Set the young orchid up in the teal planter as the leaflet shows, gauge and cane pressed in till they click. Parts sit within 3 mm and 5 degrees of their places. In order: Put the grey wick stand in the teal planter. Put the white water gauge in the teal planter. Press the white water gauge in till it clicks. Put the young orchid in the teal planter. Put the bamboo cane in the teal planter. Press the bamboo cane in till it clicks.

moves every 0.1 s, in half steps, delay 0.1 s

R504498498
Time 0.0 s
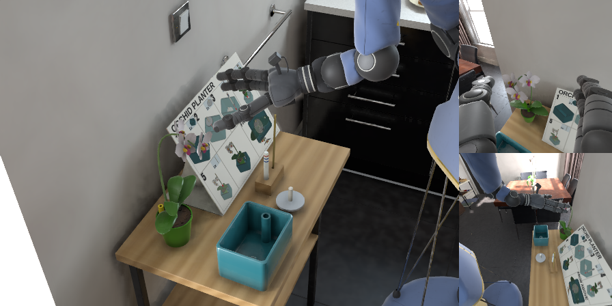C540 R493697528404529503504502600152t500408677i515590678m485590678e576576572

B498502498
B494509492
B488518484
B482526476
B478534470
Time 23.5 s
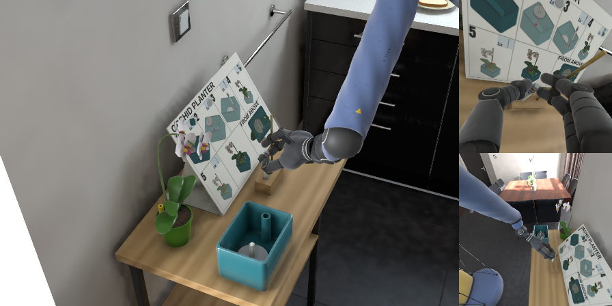C540 R518768568444555562550463578011t500483677i515519678m485513676e602634566

Rt500505498
Rt500506498
Rt500508497
Rt500508497
Rt500509497
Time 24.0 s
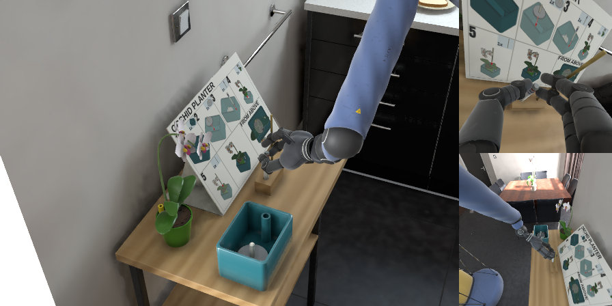C540 R518768568444555562550463578010t500483677i515519678m485511675e602634566

R502492497
R502470497
R501446498
R501434498
R502428494500498500500e527456506
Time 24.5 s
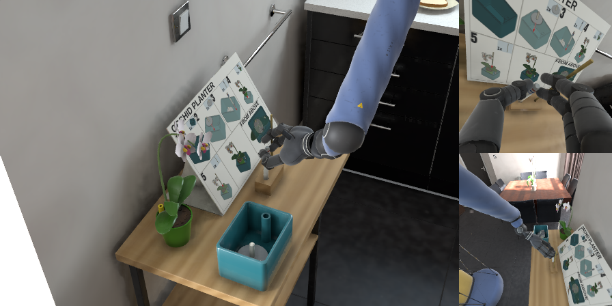C540 R518763568444554562550463578009t500485677i515519678m485512675e604630567

R500422478500490500500
R499416457500480500500
R501424432500474500500
R502434408500470500500e526472519
R498444392500468500500e514494526
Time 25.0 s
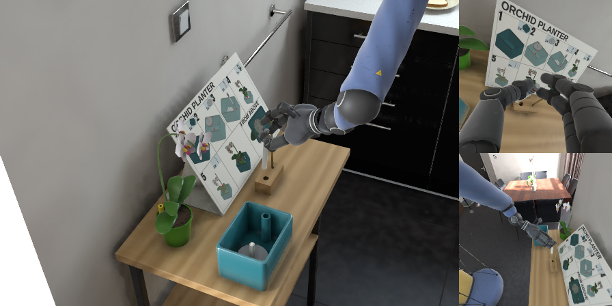C540 R518742559436555554540463584008t500485677i515519678m485513676e614614570

R497454391500470500500e510494514
R497466391500470500500e507490497
R499476387499466502500e502498501
R500500393499464502500e485538538
R501526410499464502500e475558553
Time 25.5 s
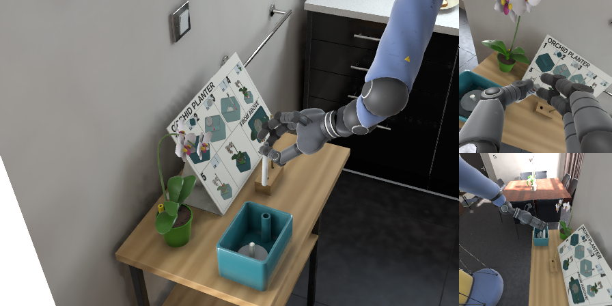C540 R517731528423554534514462592008t500485677i515519678m485513676e618610570

R499544450499476502500
R499542483497490501500
R502528494498496499500
hold
hold
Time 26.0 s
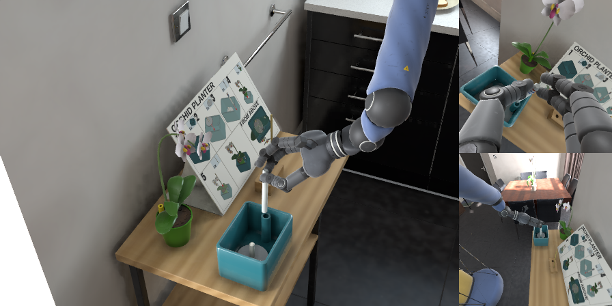C540 R516740516419555520497463593008t500485677i515519678m485513676e612620576

R504498498
hold
hold
R499504494505500496500
R497510491509500494500
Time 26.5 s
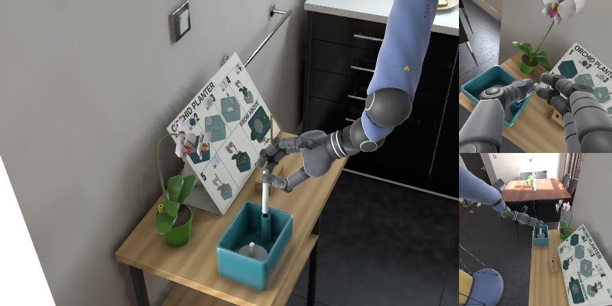C540 R516740516418555519497463593008t500485677i515519678m485513676e612620576

R497512491509500497500
R499512494507500497500
R502506497
hold
hold
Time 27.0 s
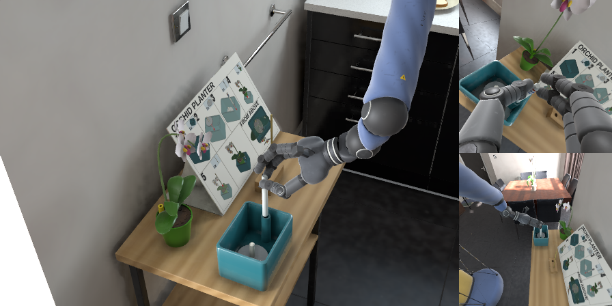C540 R516744515421557523495457590008t500485677i515519678m485513676e610622571

hold
R502502497
R501506498
R501508498
R501508498
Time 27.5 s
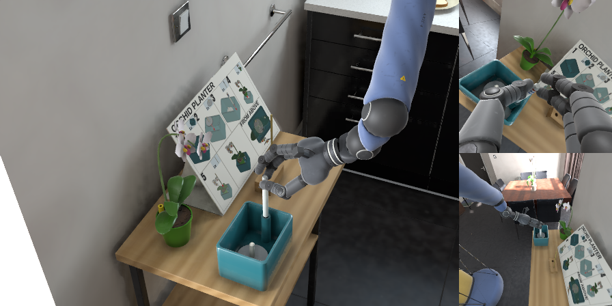C540 R516745515421557523495457590008t500485677i515519678m485513676e609622571

R502508497
R502508497
hold
hold
hold
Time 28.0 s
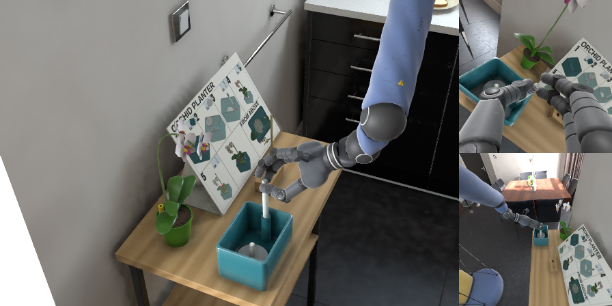C540 R516747515421556523495457590008t500485677i515519678m485513676e608624571

R501510498
R499524497501500498500e483540515
R499538497e474562526
R501546498e474560519
R502554497
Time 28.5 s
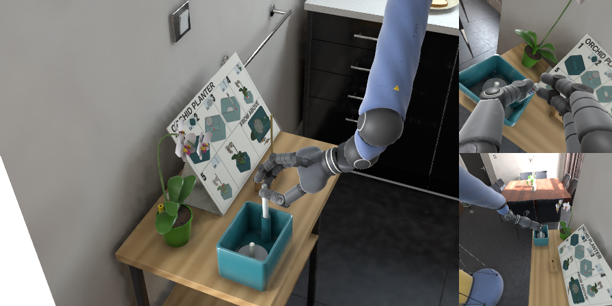C540 R515753515421557523495457590008t500485677i515519678m485513676e605631573

R505556496
R502550497
R501542498
R501522498
hold
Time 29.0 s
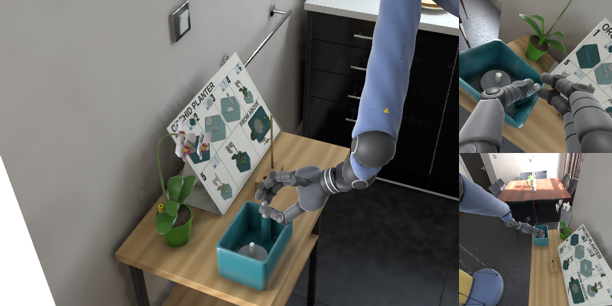C540 R515767515421557523495457590008t500486676i515519678m485513676e600642572

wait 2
Rt500498500m500494498
Rt500499500m500498499
Ri500501500m500501500
Rt500499500i500503500m500503500
Rt500497500i500504500m500503500
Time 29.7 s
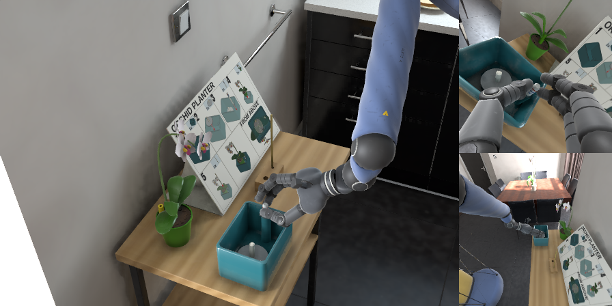C540 R516768515421557523495457590010t500484676i515519678m485514676e599642572

Rt500496500i500505500m500504500
Rt500493500i500502500m500507501
Rm500505502
Ri500499500
hold
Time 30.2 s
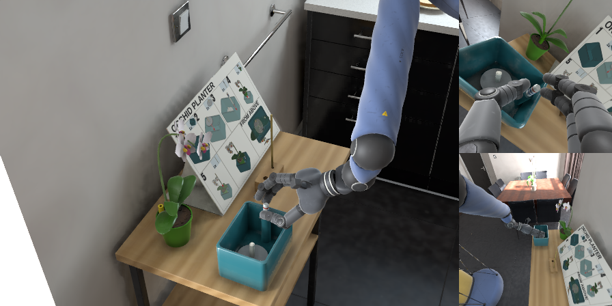C540 R515768515421557523495457590023t500477676i515523678m485521677e599642572

hold
R500478496
R501462491
R501470477
R499490464
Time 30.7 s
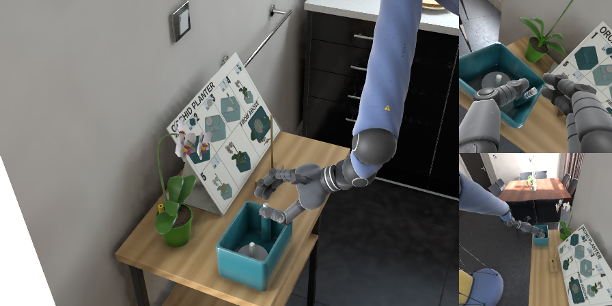C540 R515763514421557523495457590024t500476676i515523678m485522678e601640572

R498504470
R499514487
R502516497
R504516498m500499500
R501522498m500498501
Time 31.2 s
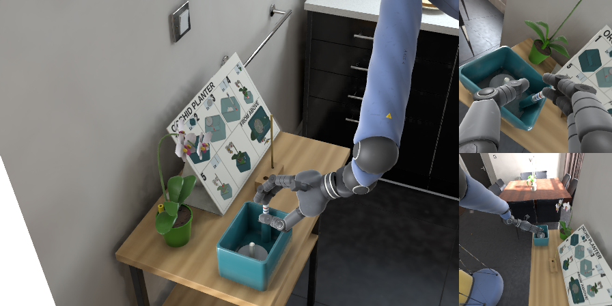C540 R515764509421557523495457590025t500476676i515523678m485525678e599641567

R500526500m500496501
hold
Rm500493500
R501522503m500491500
Rm500490500
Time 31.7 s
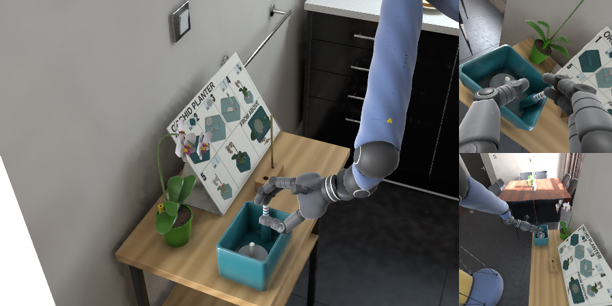C540 R515765508421556524495455589027t500476676i515523678m485528678e598642565

R501516503t500494500i500506500m500495500e500508514
R501494503t500486500i500514500m500505501
R499464502t500479500i500521500m500516501
R493438503488506504500t500475500i500525500m500523501
R488428500483510508500t500474500i500527500m500531499
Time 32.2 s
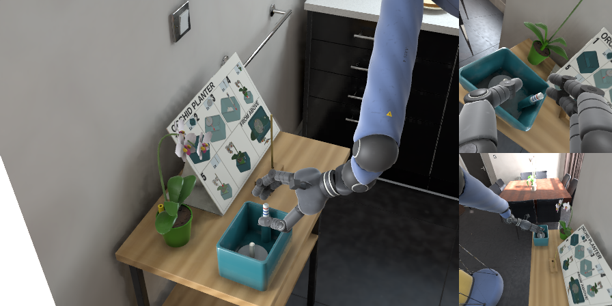C540 R514761509421557524496457590056t500459677i515539678m485537679e599639567

R464458501474518512500t500480500i500521500m500523499
R436500504467526514500
R422530507466526516500e475564510
R424536508469522515500e476564508
R430538509470520517500e477568509
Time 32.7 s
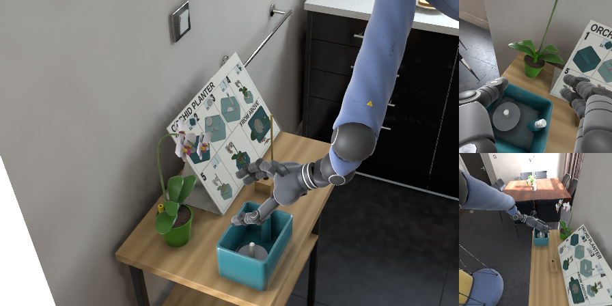C540 R499757511419554525519484597106t500435677i515563678m485563678e599643571

R434538510473518516500
R440538509477514514500
R443534511484510511500
R450530511491506506500
R456526510
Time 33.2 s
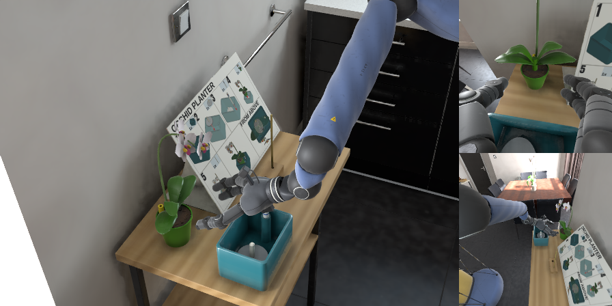C540 R481768515418550526534506594106t500435677i515564678m485563678e594659573

R463522509
R469518508
R483510504
hold
hold
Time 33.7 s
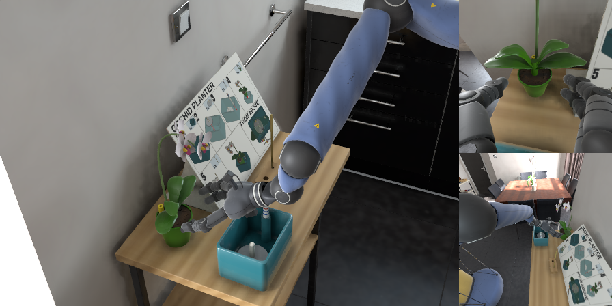C540 R473773517417550526534507594106t500435677i515564678m485563678e592665572

hold
hold
hold
R486508500
R471518505
R465522506
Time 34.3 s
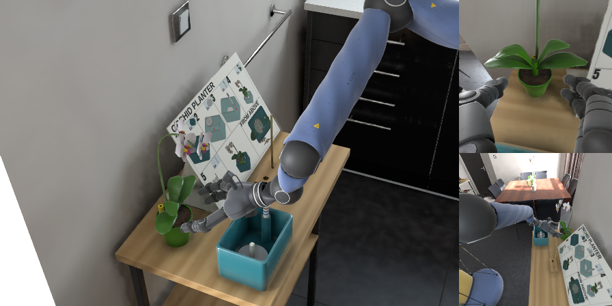C540 R471774517417550526533507594106t500435677i515564678m485563678e592666572

R464518508e493538500
R465516511499500502500e492552512
R465520513e495548508
R470516509
R478512505
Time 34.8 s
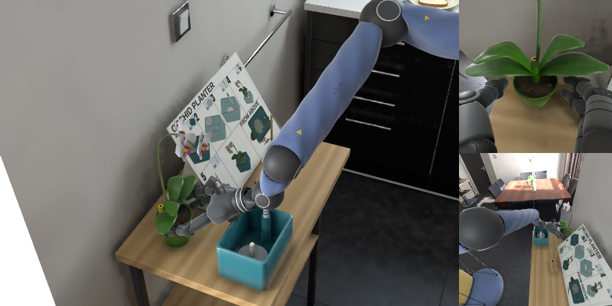C540 R461780520417550526534507594106t500435677i515564678m485563678e590675572

R487504501
hold
hold
hold
Rt500508500i500496500m500496500
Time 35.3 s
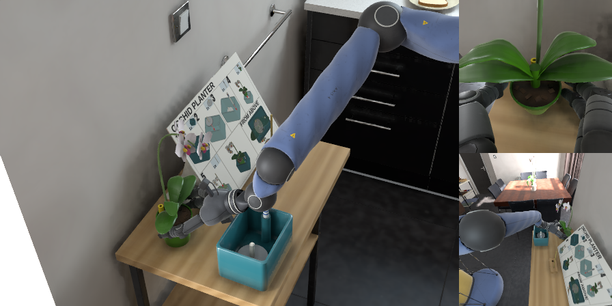C540 R457782521417550526534508594106t500435677i515564678m485563678e590677571

Rt500514500i500488500m500488500
Rm500488500
Rt500496500i500501500m500501500
Rt500501500i500498500m500499500
Rt500511499i500491500m500493500
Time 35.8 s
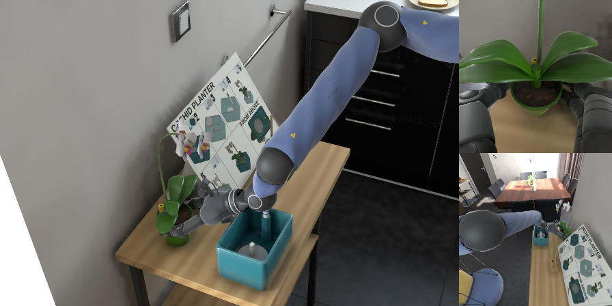C540 R457782521417550526534508594093t500442677i515558678m485557678e590677571

Rt500523498i500481499m500482499
hold
R502494497t500523497i500479498m500480498
R501474491
R503452485
R514430478
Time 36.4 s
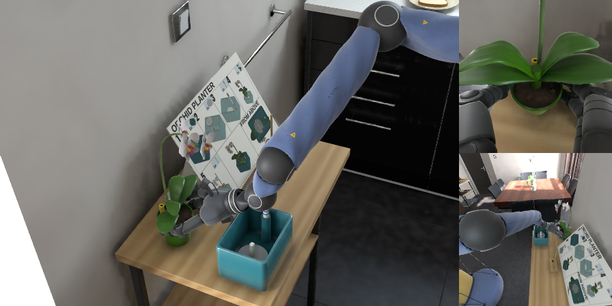C540 R457781521417550525533508594086t500446677i515555678m485554678e590676571

R531420475500502500500
R546422470
R554428468501504498500
R559434467
R559436467500504500500
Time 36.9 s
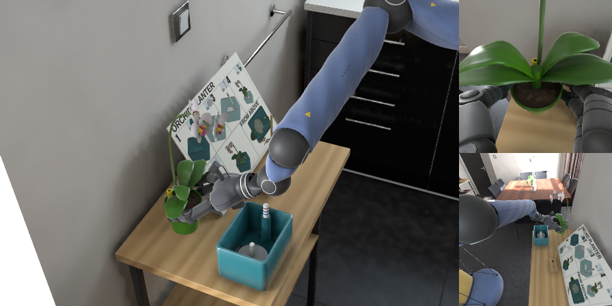C540 R467762514417550526534508594086t500446677i515555678m485554678e592665572

R564440467500506500500
R569442466503506499500e504464476
R572448466503506499500e502466471
R573450464501508498500e506446454
R574456462501510498500e512414422
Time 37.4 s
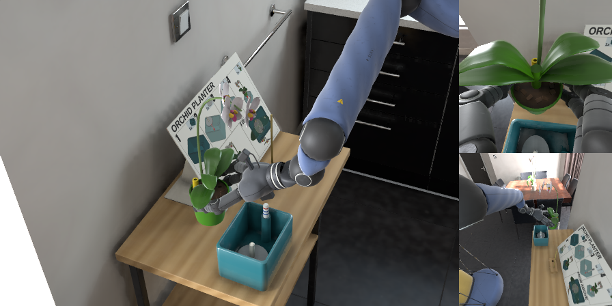C540 R485746506418550529537508592086t500446677i515555678m485554678e594654569

R577460462501510498500e522392395
R580480461501514498500e524406382
R575502468501516498500e520432380
R548532481501512498500e511464391
R519554493501508498500e498500422
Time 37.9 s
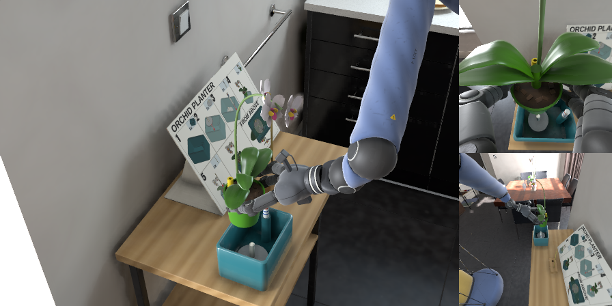C540 R505740497421550536546509588086t500446677i515555678m485554678e600629543

R504554498e487526458
R503538499
R506514499501500498500
hold
R504494498
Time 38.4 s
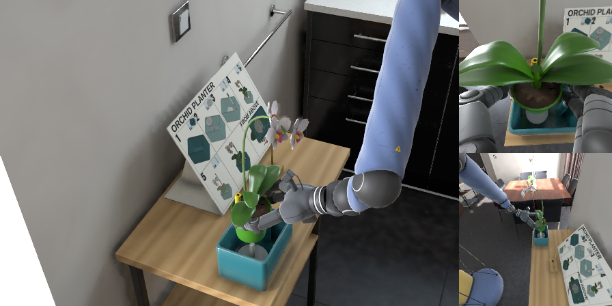C540 R507752496423550539549508587086t500446677i515555678m485554678e599631532

hold
R501500498
R498516496498504496500
R495530497497508493500
R497534498499506494500
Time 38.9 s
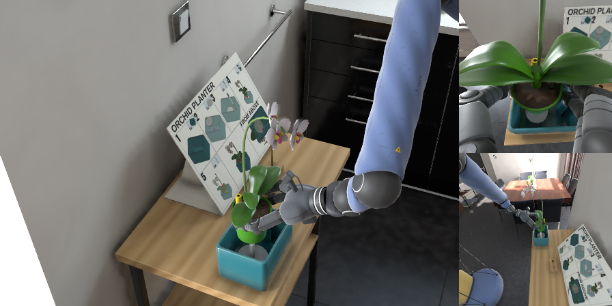C540 R507754496424551540550508586086t500446677i515555678m485554678e598632532

R502534497
R502530497
R504526498
R503516499
hold
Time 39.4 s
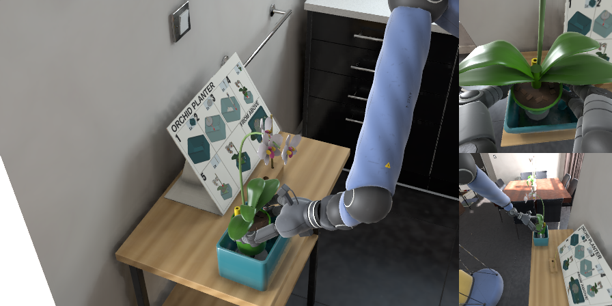C540 R506764496426553542553507585086t500446677i515555678m485554678e595640530

hold
hold
hold
R504514498
R505532496
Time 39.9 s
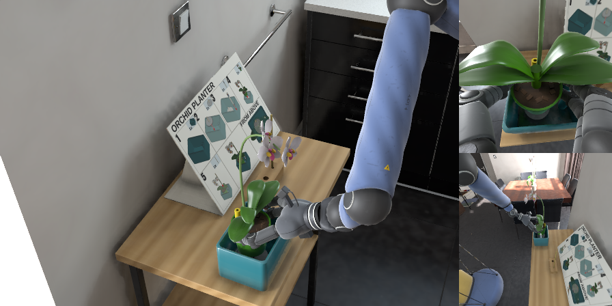C540 R506765496426553542553507585086t500446677i515555678m485554678e595640530

R503538495
R502532497502502501500e489530484
R504516498e494518487
R507504497500500500500e498508496
hold
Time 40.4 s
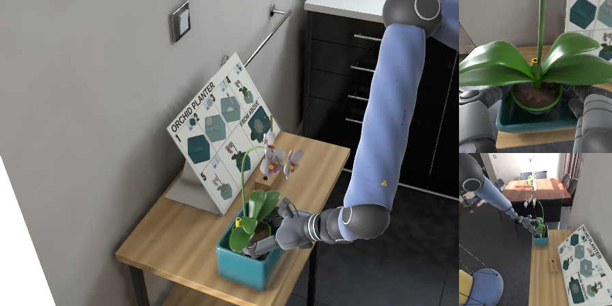C540 R507772496426552542553508584086t500446676i515555678m485554678e593646527

hold
Rt500517498i500485499m500486499
Rt500506500i500495500m500495500
R502502497t500499500i500501500m500501500
R502502497t500498500i500502500m500502500
Rt500496500i500502500m500503500
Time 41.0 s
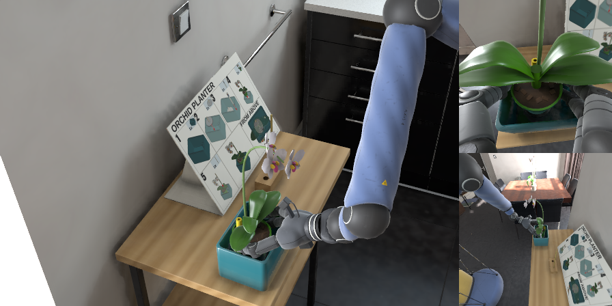C540 R507772496426552542553508584088t500445676i515556678m485555678e593646527

Rt500495500i500503500m500503500
Rt500491500i500504500m500506500
Rt500491500m500504500
Rt500492500
Rt500496500
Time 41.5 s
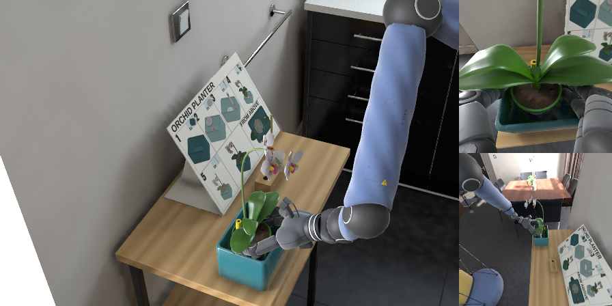C540 R507773496426553542553508584101t500437676i515560678m485561678e592646527

hold
R502496497
R501492498t500499500
R501492498
Rt500502500
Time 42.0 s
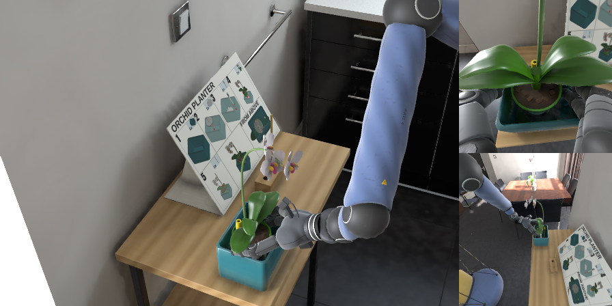C540 R507772496426553542553507584105t500434676i515561678m485561678e593646527

hold
Rt500502500
hold
Rt500501500
R505496496
R522484488
R540468478
R553458470
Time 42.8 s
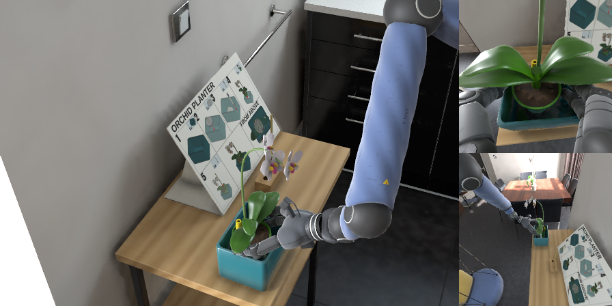C540 R508771495426553542553507584102t500436676i515561678m485561678e593645527

R558456466e516468472
R547464471e522460459
R532474480e525458454
R516486489e515476469
hold
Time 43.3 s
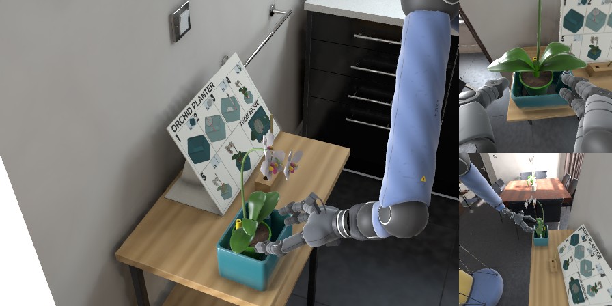C540 R521761488426553542553507585102t500437676i515561678m485562678e599633518

R501498498
hold
R507492497498502499500t500504500i500496500m500496500
R528472494486508500500t500512500i500488500m500489500
R549448494470518502500i500488500m500488500
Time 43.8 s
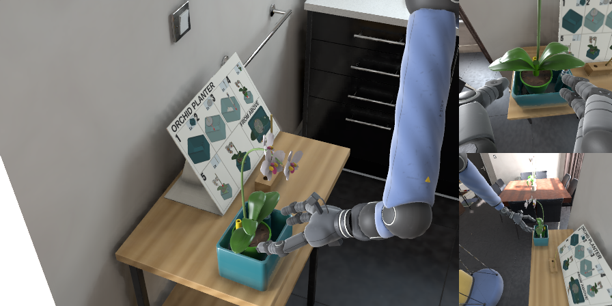C540 R522761487427553542554507584101t500437676i515560678m485561678e600632517

R565424502458526502500t500509500i500488500m500488500
R573408516452532500500t500505500i500488500m500488500e537430605
R571400534451536499500t500507500i500488500m500488500
R563400546449540498500t500511500i500488500m500488500
R551408557452542497500t500512500i500495500m500489500
